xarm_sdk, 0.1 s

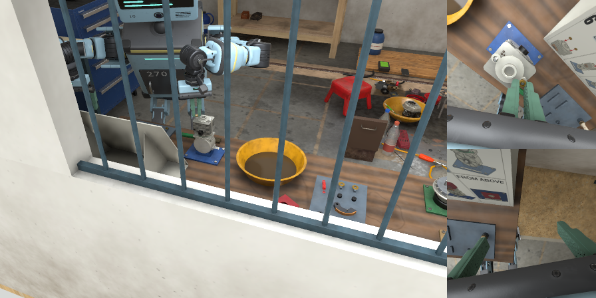R 495 -284 167, -1 -1 -100, 0 -100 1, 110. L 569 163 178, 0 -1 -100, 18 -98 1, 9. Base. Camera 1686 266 846, -80 0 -60, 0 100 -1
right.set_servo_cartesian([495.4, -284.2, 167.1, 179.7, 0.8, 0.0])
right.set_gripper_position(850)
left.set_servo_cartesian([569.3, 163.5, 178.0, 179.6, -0.2, 10.3])
left.set_gripper_position(70)
base.move(0.0, 0.0, 0.0)

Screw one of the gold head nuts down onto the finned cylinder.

right.set_servo_cartesian([495.3, -284.1, 167.1, 179.7, 0.8, 0.0])
left.set_servo_cartesian([569.0, 164.2, 178.0, 179.6, -0.2, 9.9])
left.set_gripper_position(1)
base.move(0.1, 0.0, 0.0)
